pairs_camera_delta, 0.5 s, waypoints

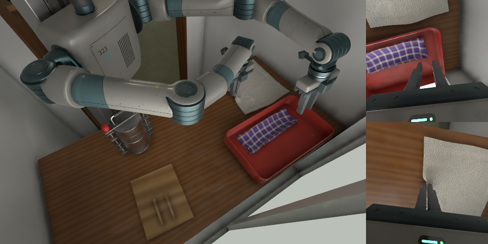R 243 -143 905, 11 48 87, 86 -48 15, 4. L 475 -55 736, 22 59 77, 88 -46 10, 30. Base. Camera 1527, -3 -52 -86

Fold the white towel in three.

R: position x=-75 y=+40 z=-27 grip=-1 | L: position x=+0 y=+0 z=+0 | base forward=+0 left=+0 turn_left=+0.0
